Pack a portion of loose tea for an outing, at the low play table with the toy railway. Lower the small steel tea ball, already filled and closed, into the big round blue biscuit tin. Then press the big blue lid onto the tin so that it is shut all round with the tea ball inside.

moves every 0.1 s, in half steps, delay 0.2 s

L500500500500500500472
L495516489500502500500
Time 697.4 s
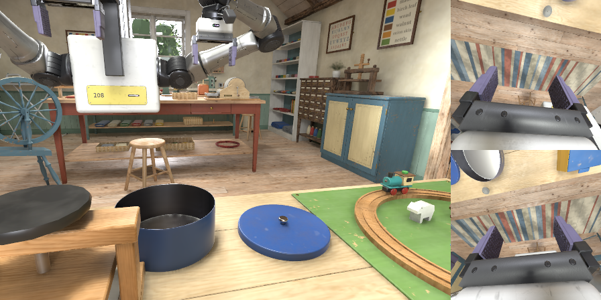C515 R420477396500600500402500479094e341444412 L494487439500600500402500479094e542454503

L488542470500506500500
L480566453500510500500
L474580441500514500500
L473588437500516500500e483506433
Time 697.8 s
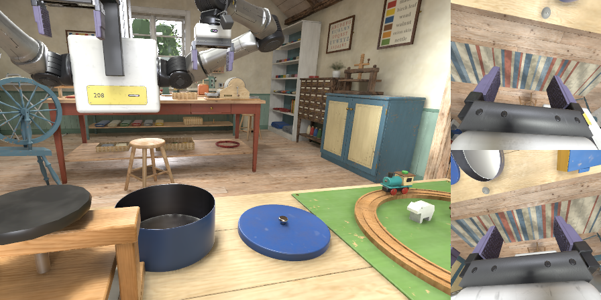C515 R420477396500600500402500479094e341444412 L491494433500600500402500482077e541455498

L474592436500514500500e480510430
L474594439499514501500e479516432
L476598443499514501500
L478600449499514499500
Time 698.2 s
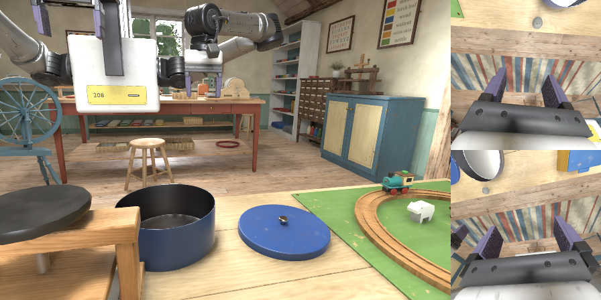C515 R420477396500600500402500479094e341444412 L486513420500600501400500493066e537457483

L481604454499516499500
L484606460499516501500e480542442
L487610466499514501500e480542447
L489610474497514500500e481548452
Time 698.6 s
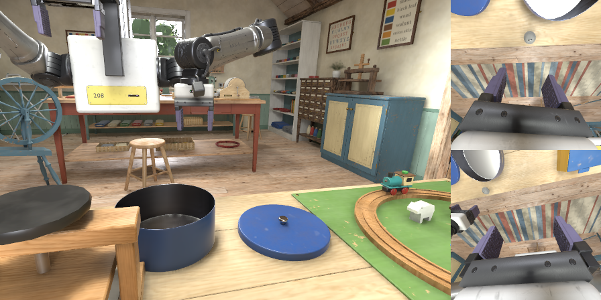C515 R420477396500600500402500479094e341444412 L482534411500600501400500504066e533465470

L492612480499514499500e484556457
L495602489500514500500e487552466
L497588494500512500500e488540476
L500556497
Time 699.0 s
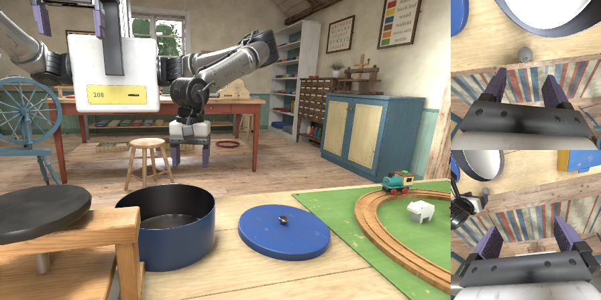C515 R420477396500600500402500479094e341443412 L480557406500600501401500514066e529475461

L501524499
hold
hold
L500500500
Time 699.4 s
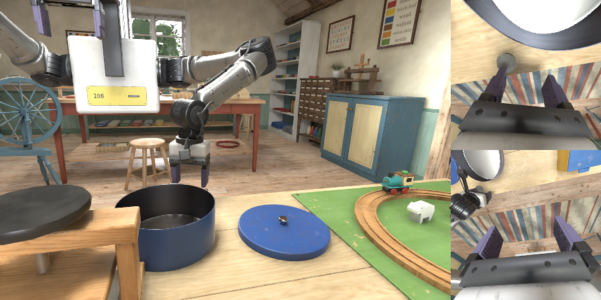C515 R420477396500600500402500479094e341444412 L480564406500600500401500516066e528479459

L507500499
L535496494
L562490487499500501500e528518532
L572488486e533520540
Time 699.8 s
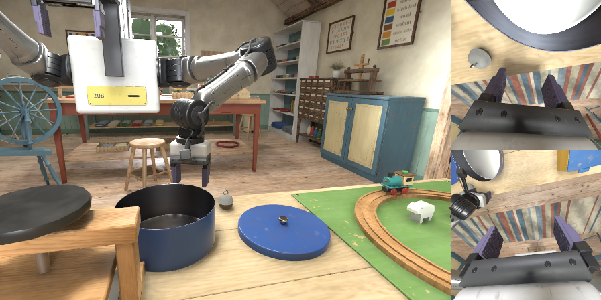C515 R420477396500600500402500479094e341444412 L482564405500600500401500517066e529479460

L564492489
L534496495
L509498497
hold
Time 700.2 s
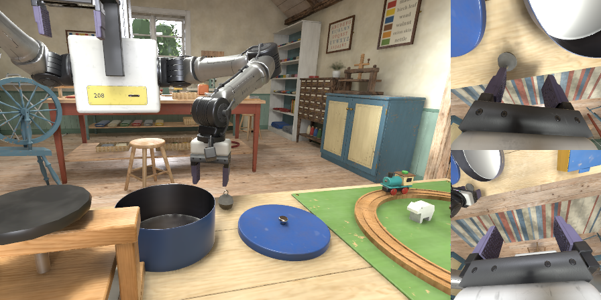C515 R420477396500600500402500479094e341444412 L495562403500600500401500516066e534482467

hold
L518500496
L537502492
L544502491501500499500
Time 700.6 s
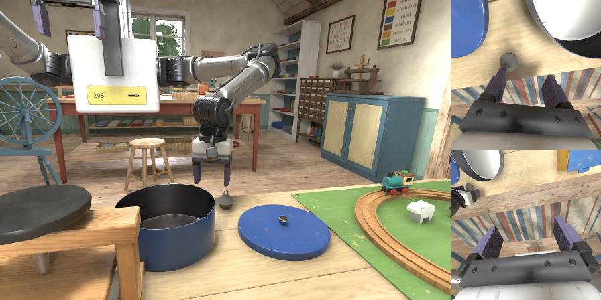C515 R420477396500600500402500479094e341444412 L495562403500600499401500517066e534482467

L538502491
L521500493
hold
hold
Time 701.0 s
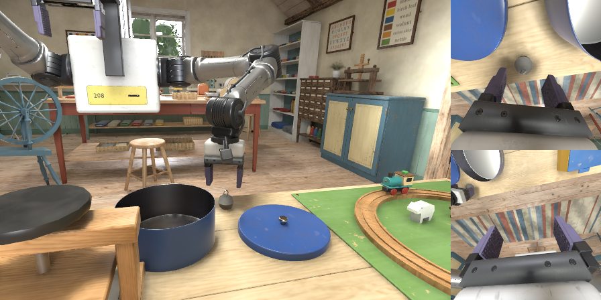C515 R420477396500600500402500479094e341444412 L503562401500600500401500516066e535483468

L499524501
L500546503
L500562503
L500560500499500501460e492526486
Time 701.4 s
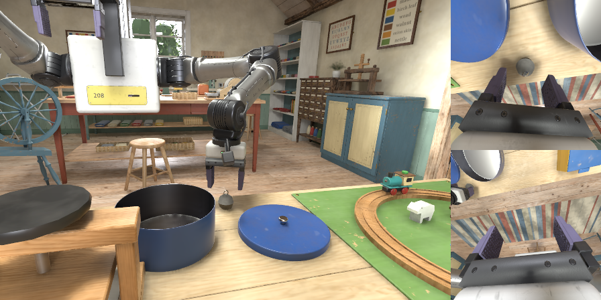C515 R420477396500600500402500479094e341444412 L503567401500600500401500517066e535485468

L500552500499500501460
L500538500500500500460
L500520500
L500506500500500500460
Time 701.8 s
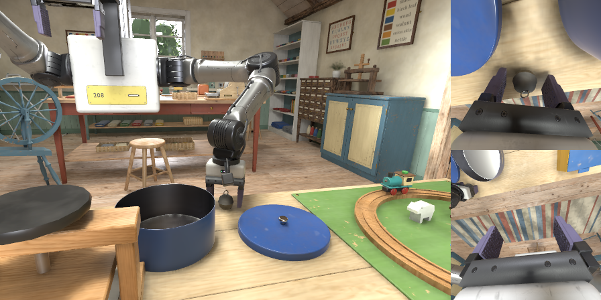C515 R420477396500600500402500479094e341444412 L503577401500600500401500517060e533490465

L500500500500500500460
L500500500500500500460
L500500500500500500490
L500500500500500500490
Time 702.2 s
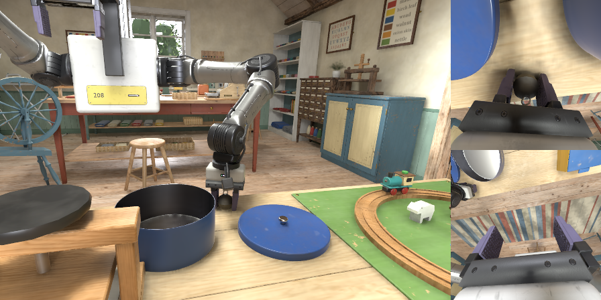C515 R420477396500600500402500479094e341444412 L503578401500600500401500517040e533490465

L500500500500500500490
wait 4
L500468500
L500434500
L497404494e511450520
L492396489e503450509
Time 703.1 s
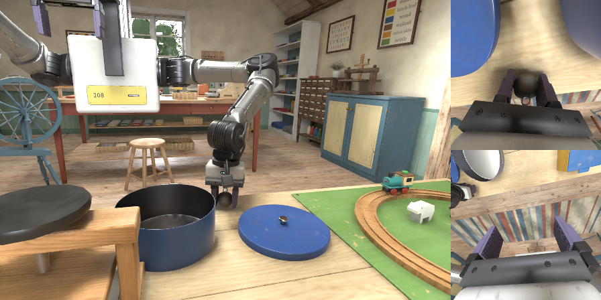C515 R420477396500600500402500479094e341444412 L503572401500600500401500517040e534488467

L475400468e486454486
L459418448e470464463
L442450428e449480435
L432476415e435496421
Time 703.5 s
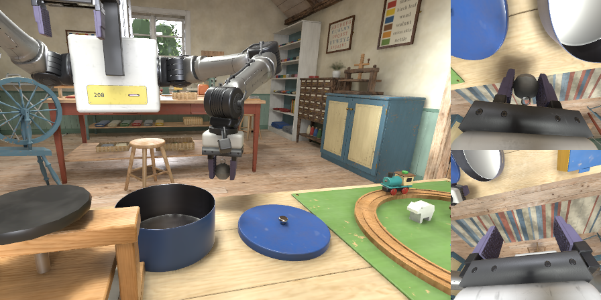C515 R420477396500600500402500479094e341444412 L498553396500600500401500516040e532478465

L428498411e425510416
L428504411e420512422
L430510412
L431508414
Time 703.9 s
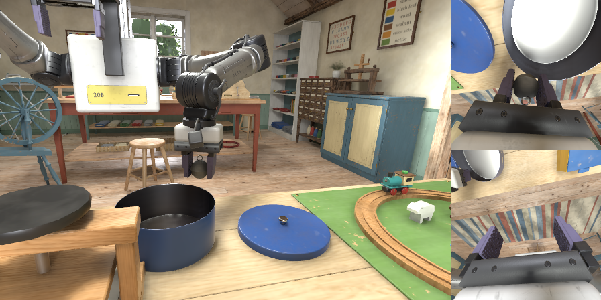C515 R420477396500600500402500479094e341444412 L484550378500600501401500517040e517479448

L441506424497502500500
L453504440
L475504466
hold
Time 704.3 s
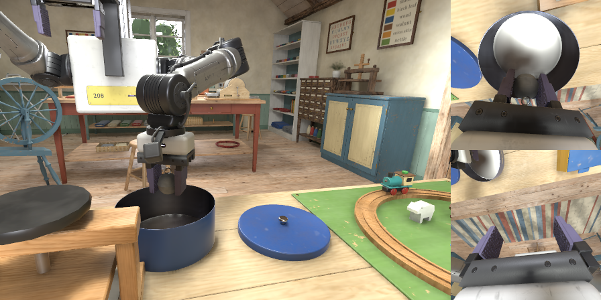C515 R420477395500600500402500479094e341444412 L472551362500600500402500517040e500484436

L503500500
hold
hold
hold
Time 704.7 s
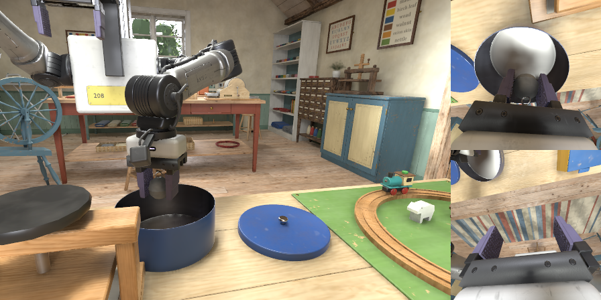C515 R420477396500600500402500479094e341444412 L471551361500600500402500517040e499485435

L500524500
L501552499
L500578500501498499500e483540491
L500586500e480546491
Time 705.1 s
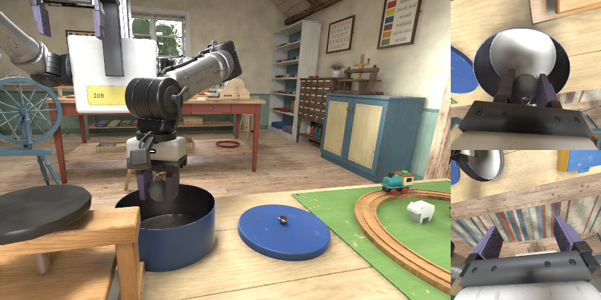C515 R420477396500600500402500479094e341444412 L471556361500600500402500517040e498488435

L500584500e480548491
L501572499
L501552499500500500500
L500536500500500500514
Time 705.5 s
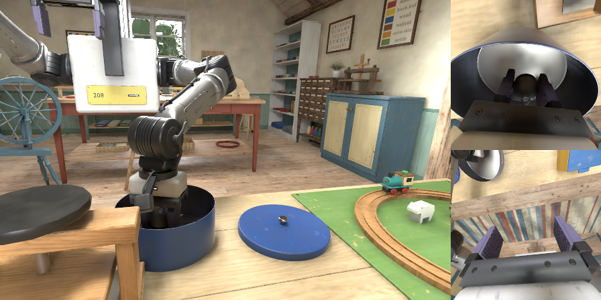C515 R420477396500600500402500479094e341443412 L471573361500600500401500516040e494497433

L500518500
hold
hold
hold
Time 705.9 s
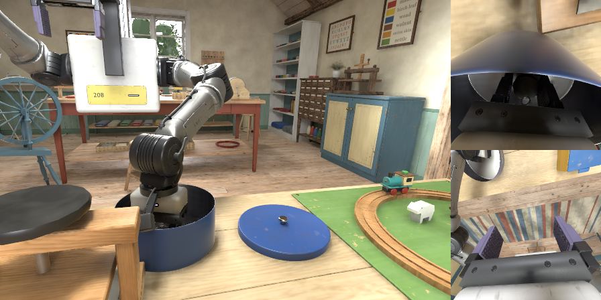C515 R420477396500600500402500479094e341444412 L471577360500600500401500516053e493501433

hold
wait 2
L500470500
L500436500
L503406500e523440503
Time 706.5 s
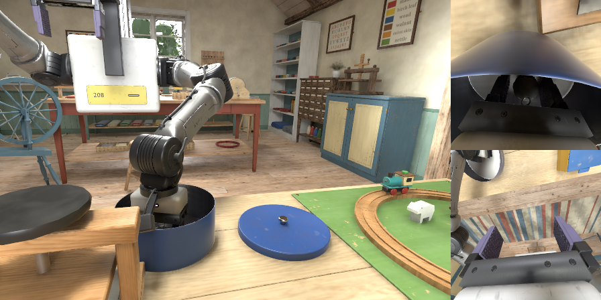C515 R420477396500600500402500479094e341444412 L471576361500600500401500517054e493500433

L508398500e521432507
L528402506
L554418512501498501500
L583454520501496501500
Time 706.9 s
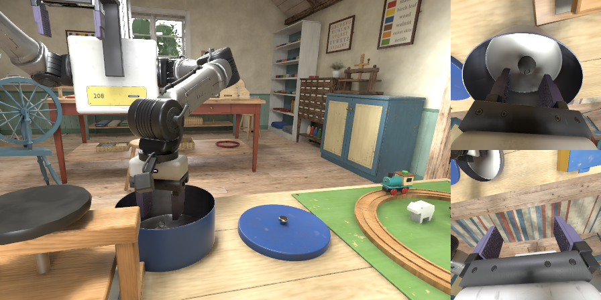C515 R420477396500600500402500479094e341444412 L473556361500600500401500517054e499487435

L600482523500494500500
L608500526500494500500e556498535
L607504525500494500500e550500535
L608504523500494500500e545498535
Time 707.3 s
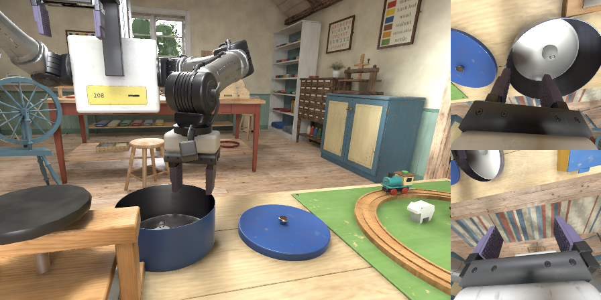C515 R420477396500600500402500479094e341444412 L492550365500600500401500513054e510484442

L608504523500494500500
L608504523500494500500
L607510525500492500492
L601526525500492500500
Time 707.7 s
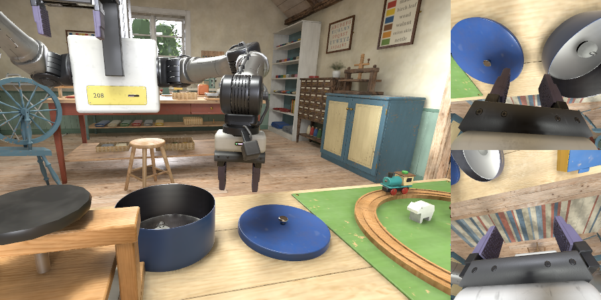C515 R420477396500600500402500479094e341444412 L514551370500600500400500509054e519485449

L593540522500494500500
L563554514500496500500e503528503
L535556508500496500500e494528494
L510538502e494520494
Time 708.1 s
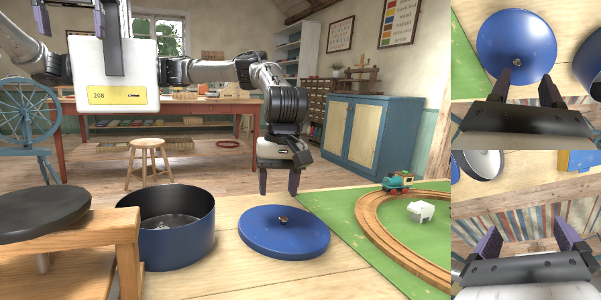C515 R420477396500600500402500479094e341444412 L533558375499600500400499504046e523491453

hold
hold
hold
hold
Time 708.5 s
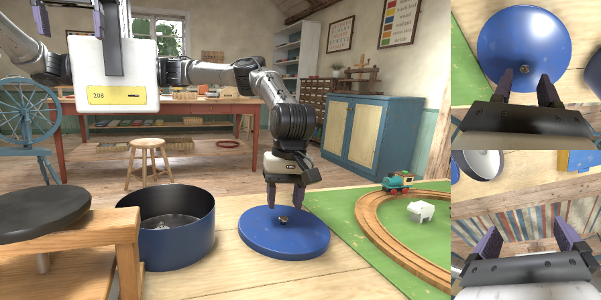C515 R420477396500600500402500479094e341444412 L534563375499600500400499503046e522493452

hold
L500528500500498497500
L500554500500498497460
L499562501500500497460
